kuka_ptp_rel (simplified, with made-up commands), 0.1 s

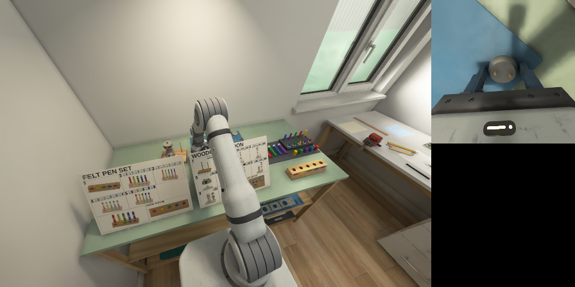R joints -2 51 89 0 40 144, 660 21 25, -1 0 -100, -62 79 0, 65. Torso joints 538. Base. Camera 3 124 755, 70 -23 -68, -31 -95 0

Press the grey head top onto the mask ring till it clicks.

PTP_REL {A1 0.03, A2 0.08, A3 -0.13, A4 0.00, A5 0.06, A6 -0.03}
